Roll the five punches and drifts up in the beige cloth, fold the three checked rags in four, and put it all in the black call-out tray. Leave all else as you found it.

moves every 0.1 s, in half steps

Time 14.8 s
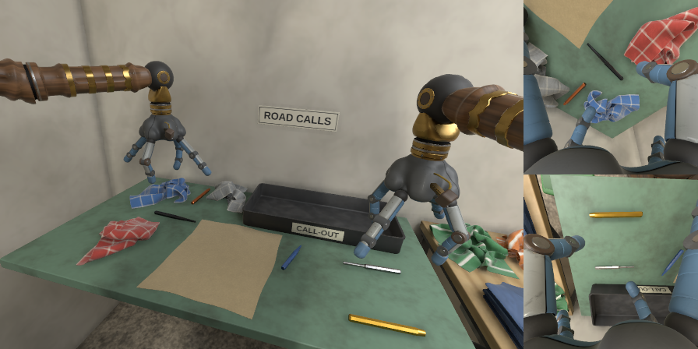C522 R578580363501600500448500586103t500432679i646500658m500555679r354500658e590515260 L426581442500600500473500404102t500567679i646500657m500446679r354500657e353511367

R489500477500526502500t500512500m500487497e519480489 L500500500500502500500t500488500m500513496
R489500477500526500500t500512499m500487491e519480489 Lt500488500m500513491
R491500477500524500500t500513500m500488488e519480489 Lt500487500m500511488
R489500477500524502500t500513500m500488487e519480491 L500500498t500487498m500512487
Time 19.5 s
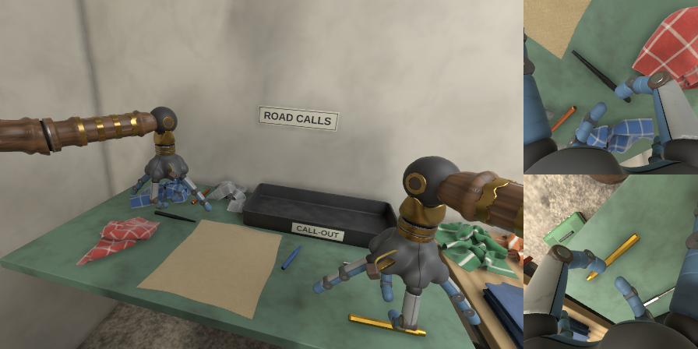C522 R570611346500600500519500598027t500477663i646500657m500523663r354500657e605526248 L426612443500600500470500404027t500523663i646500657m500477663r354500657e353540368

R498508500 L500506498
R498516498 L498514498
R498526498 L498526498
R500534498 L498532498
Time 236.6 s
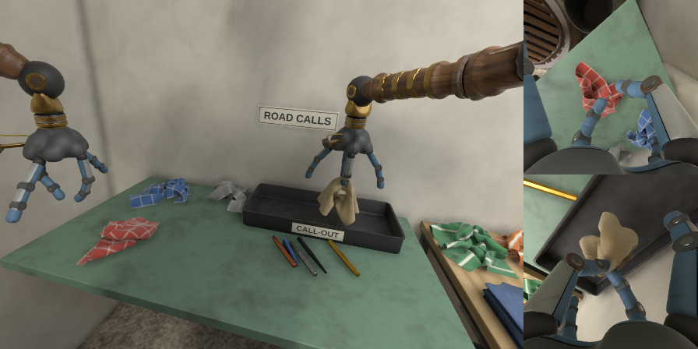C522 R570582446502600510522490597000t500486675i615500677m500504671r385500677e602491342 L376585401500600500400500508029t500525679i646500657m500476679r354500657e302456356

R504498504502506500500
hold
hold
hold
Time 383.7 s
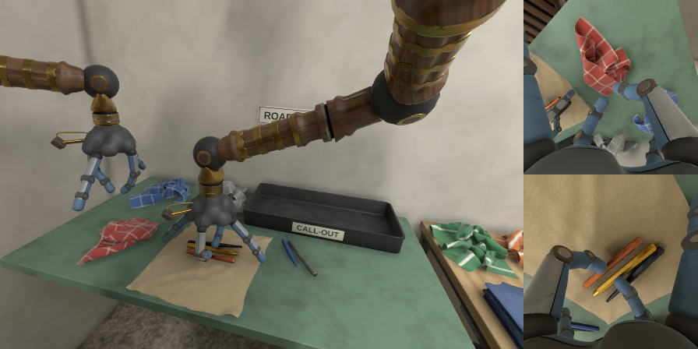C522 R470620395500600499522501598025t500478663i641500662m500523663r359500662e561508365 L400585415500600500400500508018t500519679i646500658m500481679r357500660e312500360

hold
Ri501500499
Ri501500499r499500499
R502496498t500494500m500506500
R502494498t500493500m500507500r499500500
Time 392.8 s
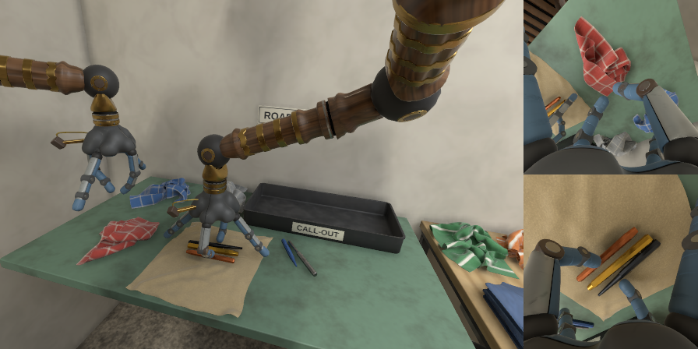C522 R472620399500600500520500598050t500466665i644500659m500535667r359500662e562507366 L400585415500600500400500508018t500519679i646500658m500481679r357500660e312500360

Rt500500501m500499499
Rt500501500i496500503m500497499r498500498
Rt500500499i500500499m500501500r495500495
Rt500501499i498500502m500497498r496500497
Rt500501499i495500504r499500499
Rt500499500i502500499m500501500r494500495
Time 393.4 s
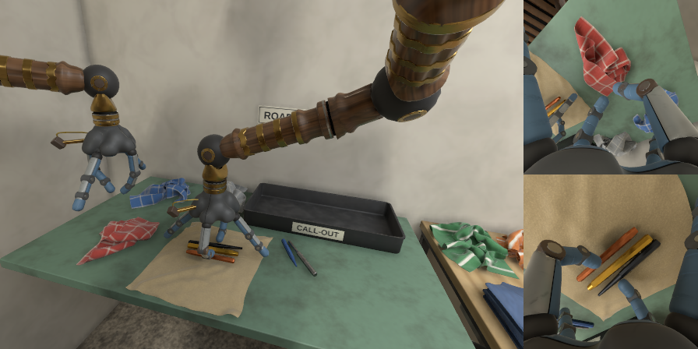C522 R472620399500600500520500598046t500466665i644500660m500532664r358500661e562507366 L400585415500600500400500508018t500519679i646500658m500481679r357500660e312500360

Rt500499500m500502500
Rt500499499
Rt500498503m500505505
Rt500491512m500509512
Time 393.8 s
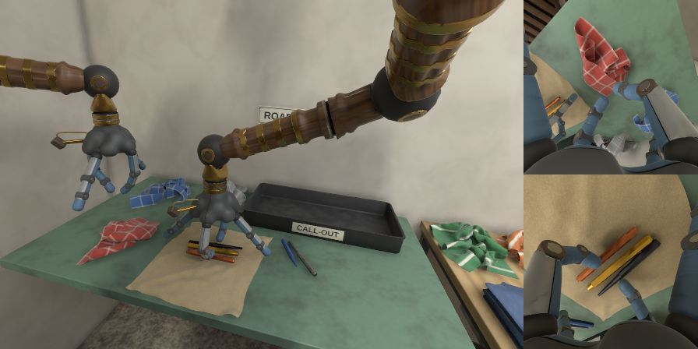C522 R472620399500600500520500598050t500465664i646500658m500534665r354500658e562507366 L400585415500600500400500508018t500519679i646500658m500481679r357500660e312500360

R500500496t500490513
Rm500507508
hold
R502498498
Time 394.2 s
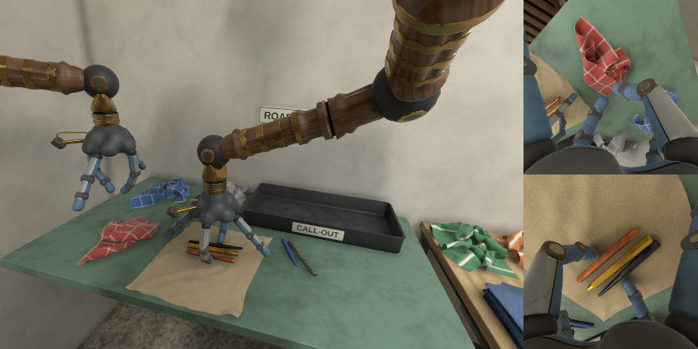C522 R472620399500600500520500598069t500455677i646500658m500544677r354500658e562507366 L400585415500600500400500508018t500519679i646500658m500481679r357500660e312500360

hold
hold
hold
hold
hold
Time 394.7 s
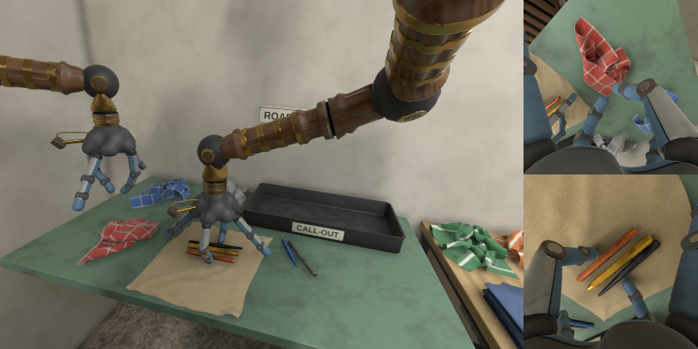C522 R472620399500600500520500598070t500455677i646500658m500545677r354500658e562507366 L400585415500600500400500508018t500519679i646500658m500481679r357500660e312500360

R500498496502502500500
hold
hold
R500500496
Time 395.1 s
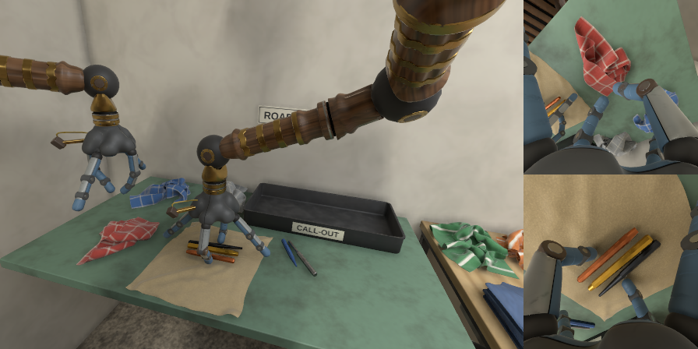C522 R472620399500600501520499598070t500455677i646500658m500545677r354500658e562507366 L400585415500600500400500508018t500519679i646500658m500481679r357500660e312500360

hold
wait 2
R502498500
hold
R502498502
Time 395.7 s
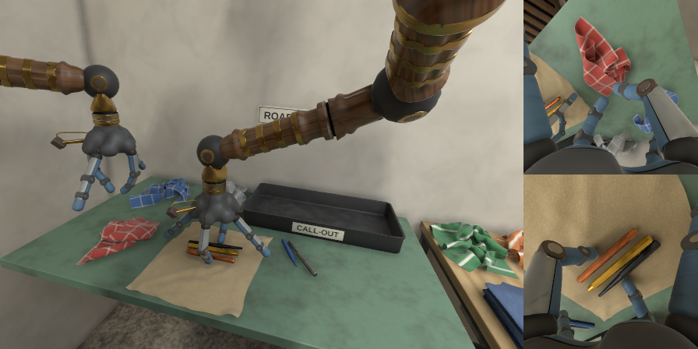C522 R472620399500600501520499598070t500455677i646500658m500545677r354500658e562507366 L400585415500600500400500508018t500519679i646500658m500481679r357500660e312500360

R502498504
R502498506
R504498506
R504498504
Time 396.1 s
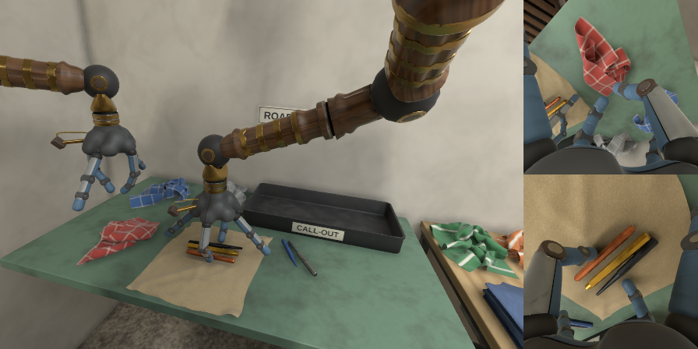C522 R472620400500600501520499598070t500455677i646500658m500545677r354500658e561507366 L400585415500600500400500508018t500519679i646500658m500481679r357500660e312500360

R504498504498500500500
R502498506
R502498506
R502498504
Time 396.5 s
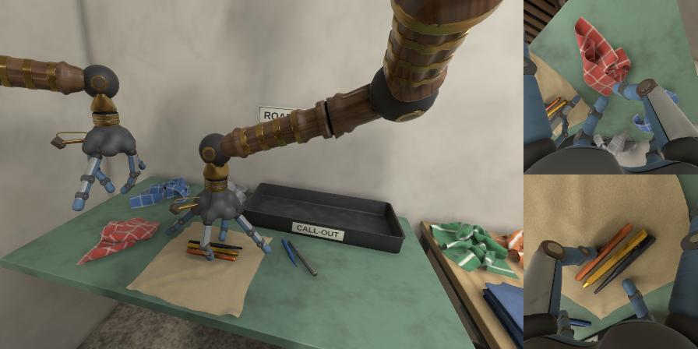C522 R472620402500600500520500598070t500455677i646500658m500545677r354500658e561507366 L400585415500600500400500508018t500519679i646500658m500481679r357500660e312500360

hold
R502498498
hold
hold
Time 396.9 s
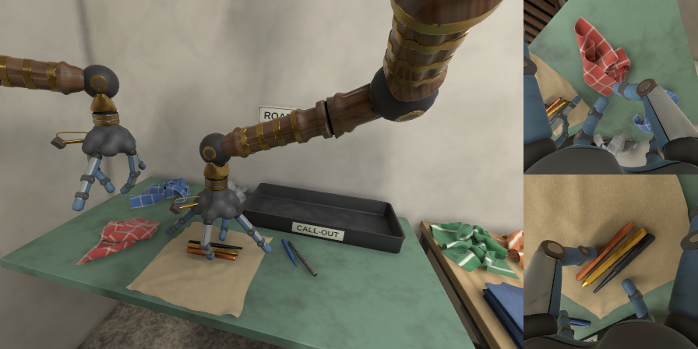C522 R473620402500600500520500598070t500455677i646500658m500545677r354500658e561507366 L400585415500600500400500508018t500519679i646500658m500481679r357500660e312500360

hold
R500500496
R500500492e496496504
R499498488
R499498486
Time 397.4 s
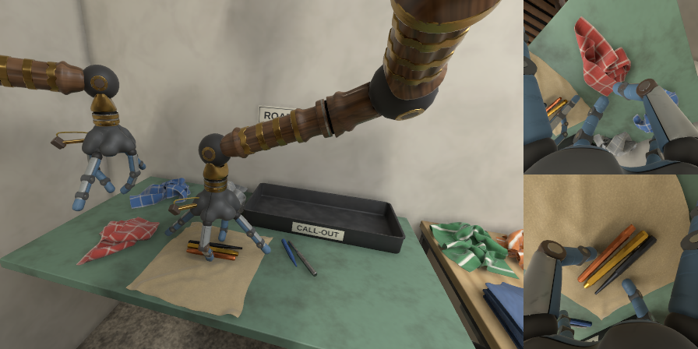C522 R472620401500600500520500598070t500455677i646500658m500545677r354500658e561506367 L400585415500600500400500508018t500519679i646500658m500481679r357500660e312500360

R499500486
R499498486502498500500
R499498484
R499498484
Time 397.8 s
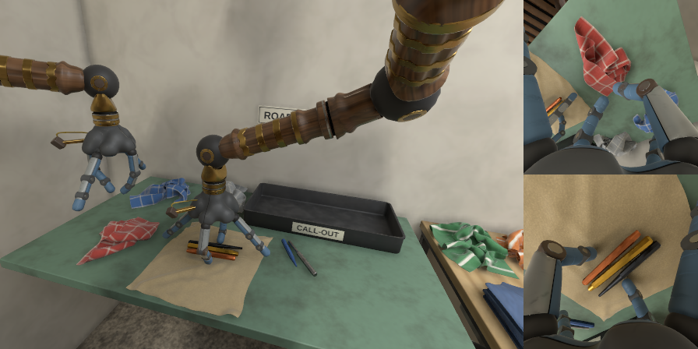C522 R472620398500600501519499598070t500455677i646500658m500545677r354500658e562507366 L400585415500600500400500508018t500519679i646500658m500481679r357500660e312500360

R499500486
R499500486
R499500488
R498498492
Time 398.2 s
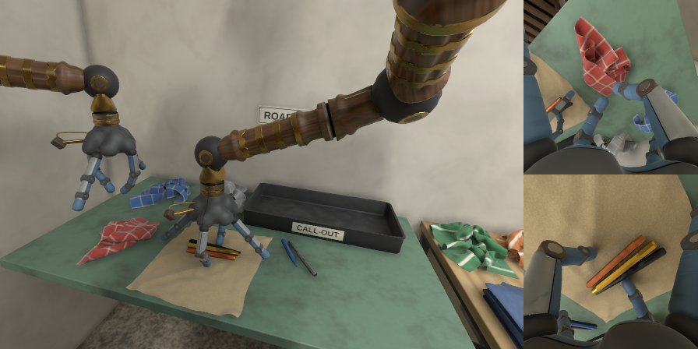C522 R471620396500600501520499598070t500455677i646500658m500545677r354500658e562507366 L400585415500600500400500508018t500519679i646500658m500481679r357500660e312500360

R500498494
hold
hold
hold
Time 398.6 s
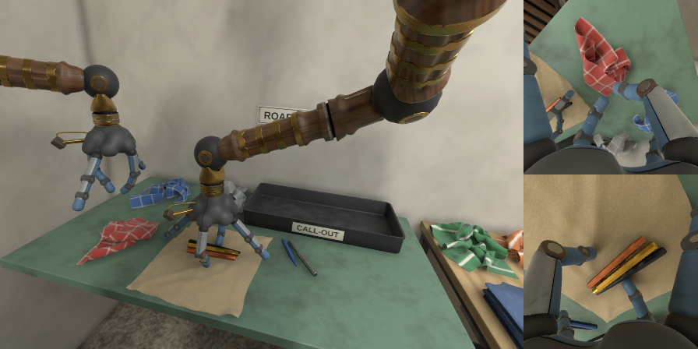C522 R471620395500600500520500598071t500455677i646500658m500545677r354500658e562507365 L400585415500600500400500508018t500519679i646500658m500481679r357500660e312500360

R502484498t500502499m500496499
R504470498500504500500t500505499i497500503m500492498r503500503e508482504
R514462501500510500500t500506498i493500506m500491497r507500506e518478501
R528462502498516500500t500505498i490500508m500493497r508500507e528482494
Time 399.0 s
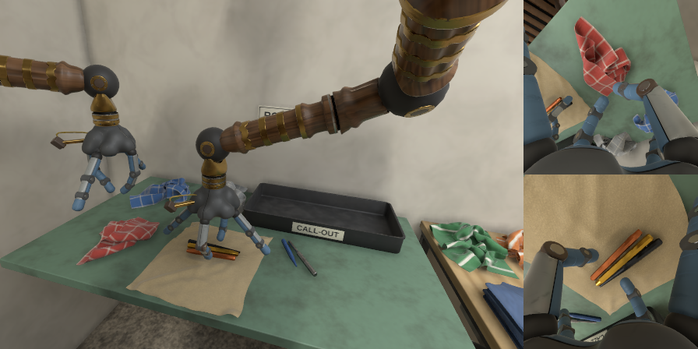C522 R473614396500600500525500597058t500460676i642500661m500538675r358500661e564504366 L400585415500600500400501508018t500519679i646500658m500481679r357500660e312500360

R550470501498522500500t500502494i503500497m500500494r498500498e543488482
R564482496500524500500t500504490m500497488e554492473
R572490494500524500500t500506491i507500494m500502498e558494467
R574492494500522500500t500503499i501500500m500498499r497500497e556494465
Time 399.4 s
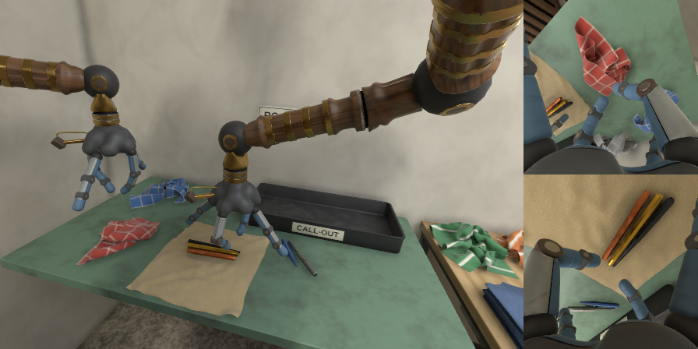C522 R487610395500600500542500591051t500466666i645500658m500536668r358500661e576502360 L400585415500600500400501508018t500519679i646500658m500481679r357500660e312500360

R574494494500520500500t500498501i501500499m500499497r496500496e554490465
R574494496500518500500t500500497
R574494496498520500500m500498495
R574496494498522500500t500506496m500496498
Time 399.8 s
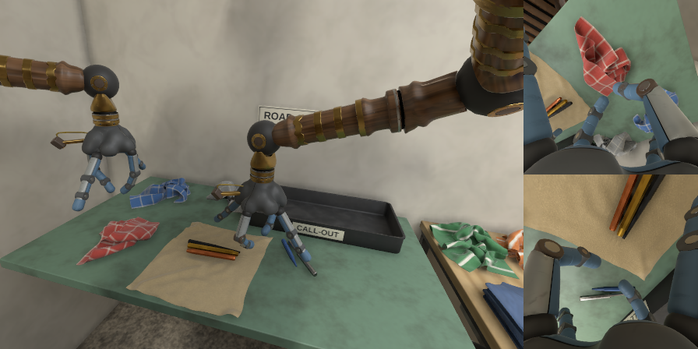C522 R502609395499600500553500585048t500466665i643500661m500534664r358500662e589500351 L400585415500600500400501508018t500519679i646500658m500481679r357500660e312500360

R574498494500524498500t500510498m500490499e544494460
R574502494500526498500m500489499e540492462
R574506496500526500500t500506500m500495500e538498458
R574508496500528500500t500503500m500496500e535504456
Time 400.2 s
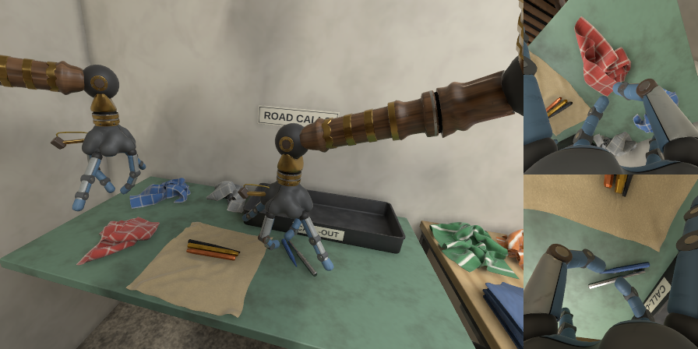C522 R520610394500600500571500571029t500475663i642500661m500524663r358500662e599499341 L400585415501600500400501508018t500519679i646500658m500481679r357500660e312500360

R572514494500530500500t500502499i503500497m500499499r496500496e531508456
R568516494500528500500t500504498i500500499m500495497r499500499e524510459
R552516497500522498500t500501499i504500497m500499499r496500496e516510471
R534512498500516498500t500502499i503500497m500497499r497500497e509508482
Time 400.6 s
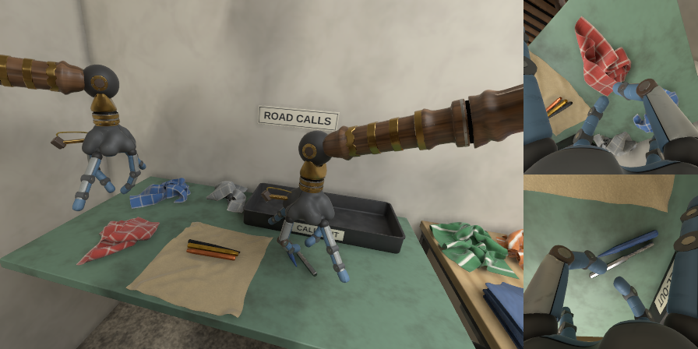C522 R533614394500600500583500556023t500478662i640500663m500521661r360500663e605501331 L400585415500600500400500508018t500519679i646500658m500481679r357500660e312500360

R516506497500508500500t500499501i506500494m500501502r494500495
R506500498t500501500i504500496m500499500r495500496
Rt500499501i503500497m500501501r497500497
Ri503500497m500501501r497500497
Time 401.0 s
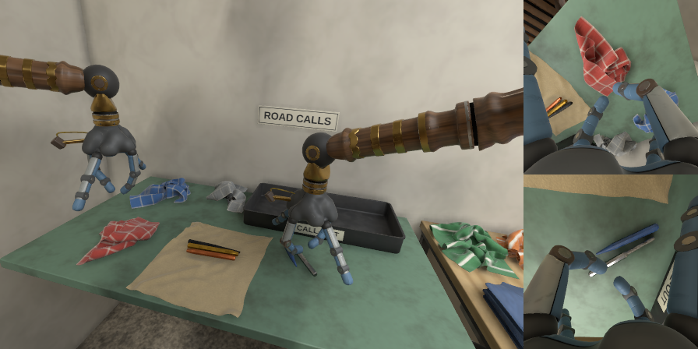C522 R534614394500600500584501554023t500478662i640500663m500521662r357500660e606502330 L400585415500600500400500508018t500519679i646500658m500481679r357500660e312500360

R500500498i506500495
R500504498
R500510498
R502518498
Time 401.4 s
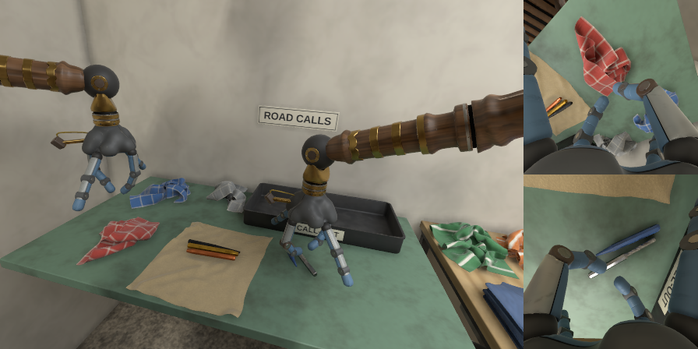C522 R534615394500600500584501554025t500478662i645500659m500522663r355500658e605502330 L400585415500600500400500508018t500519679i646500658m500481679r357500660e312500360

R504524500
R502526500502502498500
R500524498
R502518498e492506506
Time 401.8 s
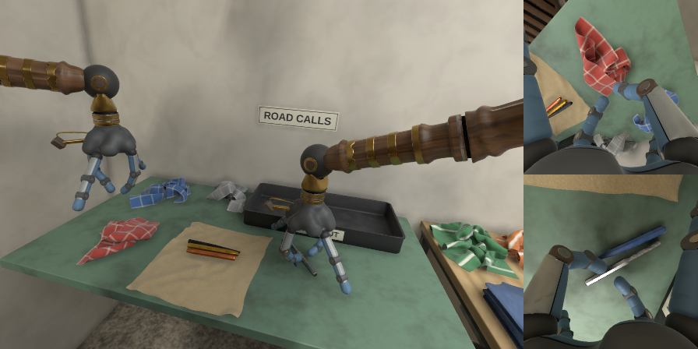C522 R535621394501600500585499553025t500478662i646500658m500522663r355500658e604506330 L400585415500600500400500508018t500519679i646500658m500481679r357500660e312500360

R502512498
R502506498
hold
hold
hold
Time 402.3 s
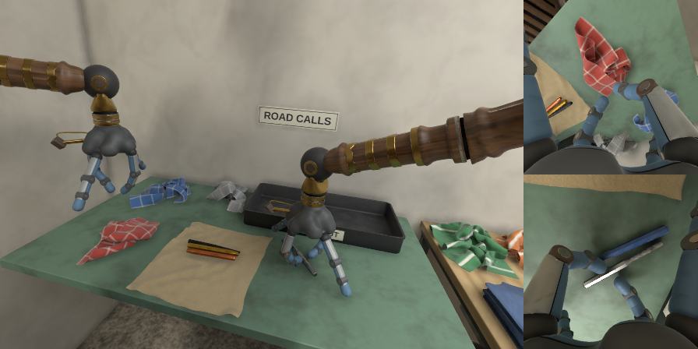C522 R535623394501600500585499553025t500478662i646500658m500522663r355500658e603506330 L400585415500600500400500508018t500519679i646500658m500481679r357500660e312500360

R502498498500498500500
R506500498
R510500499500496500500
R512498499500496502500
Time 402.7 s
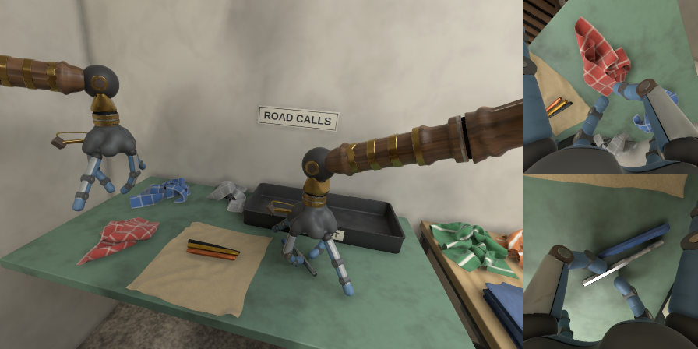C522 R536623394500600500583500555025t500478662i646500658m500522663r355500658e604506330 L400585415500600500400500508018t500519679i646500658m500481679r357500660e312500360

R512498501500496502500
R514498501500494500500
R514500499500494500500
R514500499500494500500
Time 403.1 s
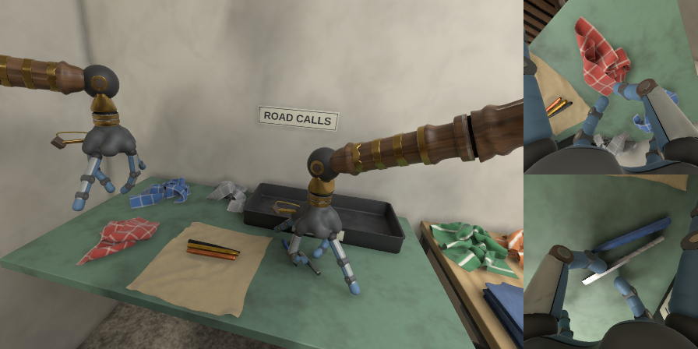C522 R539623394500600500581500559025t500477663i646500658m500522663r355500658e605505329 L400585415500600500400500508018t500519679i646500658m500481679r357500660e312500360

R514500499
R512500499500496500500
R512500499500496500500
R512500499500496500500
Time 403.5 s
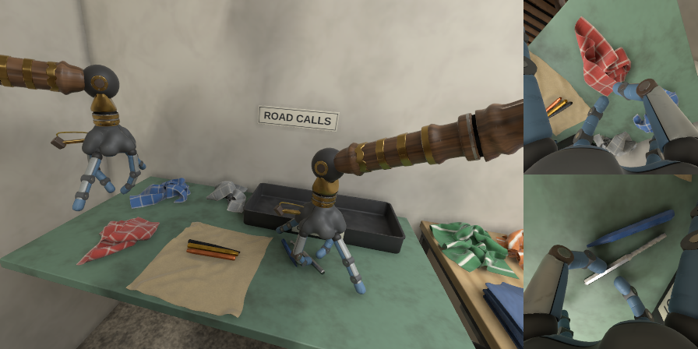C522 R541623395500600500579500561025t500477663i646500658m500522663r355500658e606504328 L400585415500600500400500508018t500519679i646500658m500481679r357500660e312500360

R512502499500496500500
R512504499500496500500
R512502499500496500500
R508502498
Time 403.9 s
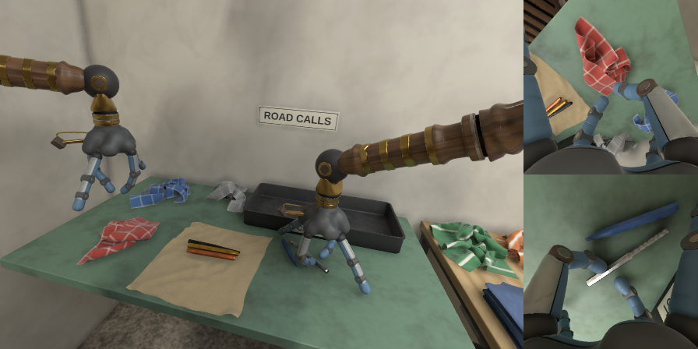C522 R544624395500600500577500563025t500477663i646500658m500522663r355500658e606503328 L400585415500600500400500508018t500519679i646500658m500481679r357500660e312500360

R504500498502498500500
Rt500501501e500496506
R500500498500500500500
hold
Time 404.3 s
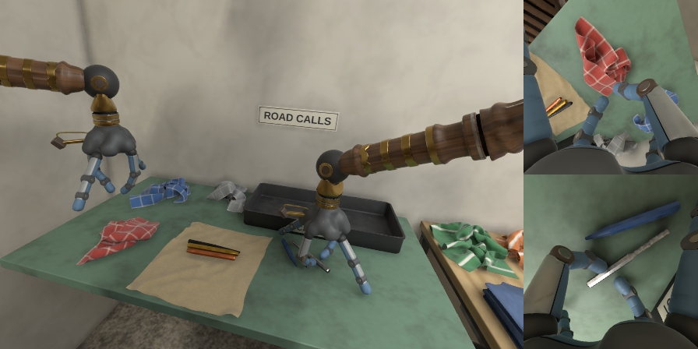C522 R544624395500600500577500564024t500478663i646500658m500522663r355500658e606503328 L400585415500600500400500508018t500519679i646500658m500481679r357500660e312500360

R500498498t500501500
R500498498m500499500
R498498500
R496500502
R494500502500498500500
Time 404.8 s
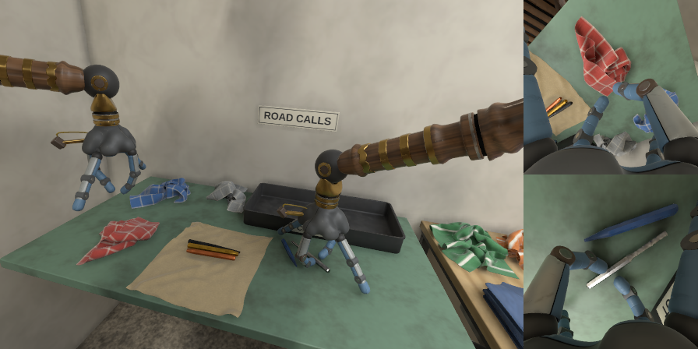C522 R544624395500600500577500564023t500479663i646500658m500521663r355500658e606503328 L400585415500600500400500508018t500519679i646500658m500481679r357500660e312500360

R494500502
R494500504
R494500502
R496500500
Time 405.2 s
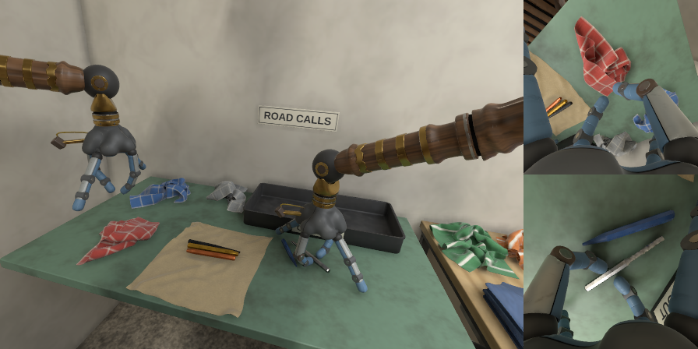C522 R542624396500600500576500564023t500479663i646500658m500521663r355500658e605503330 L400585415500600500400500508018t500519679i646500658m500481679r357500660e312500360

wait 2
R500498498t500503499m500497500
Rt500506499m500495500
Rt500505500
Rt500505500m500495500
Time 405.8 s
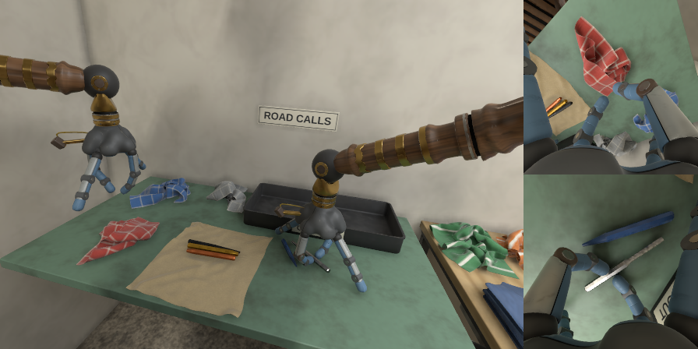C522 R542624396500600500576500565016t500483663i646500658m500518663r355500658e605504330 L400585415500600500400500508018t500519679i646500658m500481679r357500660e312500360

Rt500499500m500495500
Rm500495500
Rt500502499m500498498
R500500498t500506497i497500502m500497496r505500504
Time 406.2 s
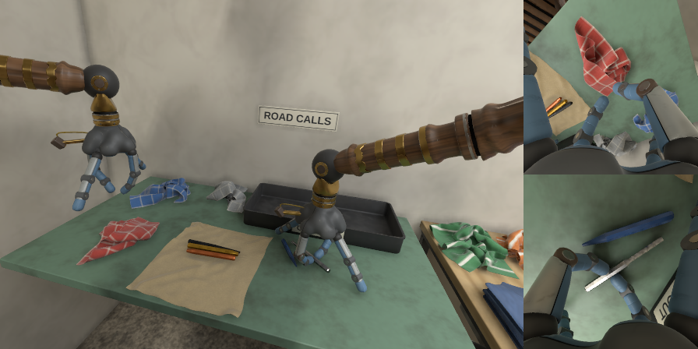C522 R542624396500600500576500565011t500483663i646500658m500513663r355500658e605504330 L400585415500600500400500508018t500519679i646500658m500481679r357500660e312500360

R500502498t500507497i492500507m500497496r508500506
R500502498i492500507m500495496
R500502498t500503498i492500506r508500506
R500504498i492500506r508500506
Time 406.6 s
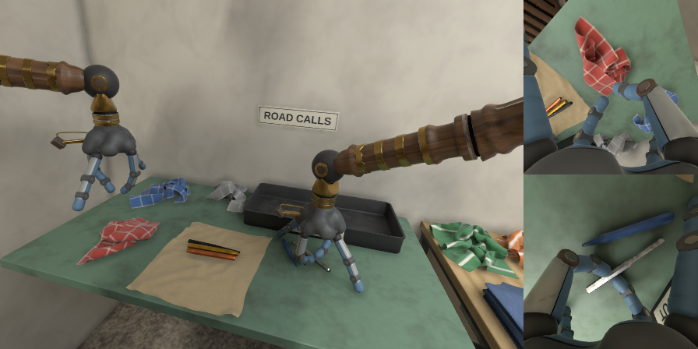C522 R542625397500600500576500565009t500486662i638500664m500515662r362500664e605504330 L400585415500600500400500508018t500519679i646500658m500481679r357500660e312500360

Ri492500506r508500505
hold
Ri492500506r508500505
hold
Ri492500506r508500505
hold
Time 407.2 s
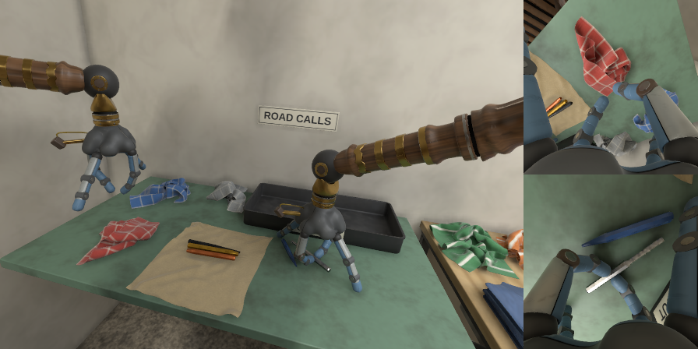C522 R542625397500600500576500565009t500486662i637500666m500515662r365500665e605504330 L400585415500600500400500508018t500519679i646500658m500481679r357500660e312500360

hold
R502496498
R502494496
R500490496r507500504
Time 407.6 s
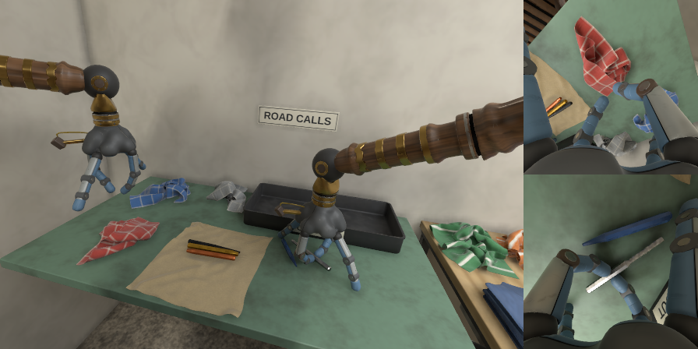C522 R542624396500600500576500565009t500486662i632500669m500515662r369500668e605503330 L400585415500600499400500508018t500519679i646500658m500481679r357500660e312500360

R500486496r507500504
R502482498
R502478498t500502499r504500503
R500474498r504500503
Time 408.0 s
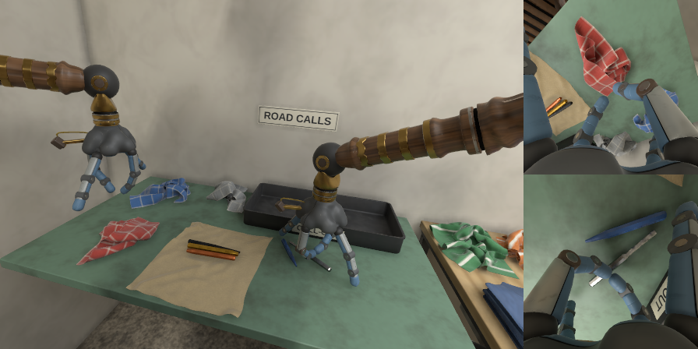C522 R542620396500600500576500565001t500489660i629500671m500510659r375500671e606502329 L400585415500600500400500508018t500519679i646500658m500481679r357500660e312500360

R500472498t500499503i517500487m500502504r479500486
Rt500502503m500500504
Rm500499503
Rt500505500m500496501
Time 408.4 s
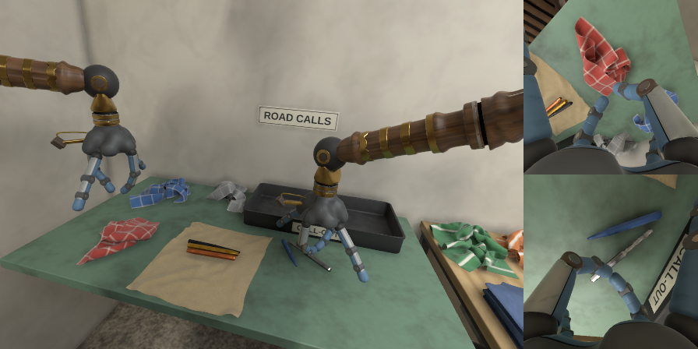C522 R542617396500600500576500565000t500491663i645500659m500510663r355500659e607500329 L400585415500600500400500508018t500519679i646500658m500481679r357500660e312500360

Rt500495500m500505500
R500502498t500488500m500511500
R500504498t500487500m500512500
R500508498
